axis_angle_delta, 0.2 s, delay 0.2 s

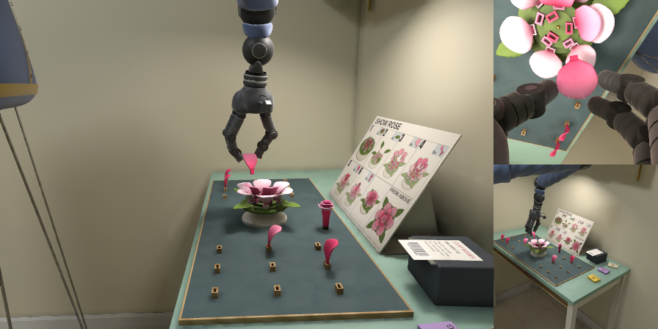R 702 -69 995, -6 16 -99, -100 -8 4, 36, tips 0 -30 176, 15 32 178, -15 24 177. Base. Camera 436 -926 1174, 28 93 -23, 96 -29 -2

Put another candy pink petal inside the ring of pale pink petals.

position: 0.1 0.0 -0.7; rotation: 0.01 0.01 1.00 18.7; gripper: 2.1; thumb: 0.0 0.7 -0.2; index: 0.0 -0.9 -0.2; middle: 0.0 0.0 0.0
base: 0.0 0.0 0.0
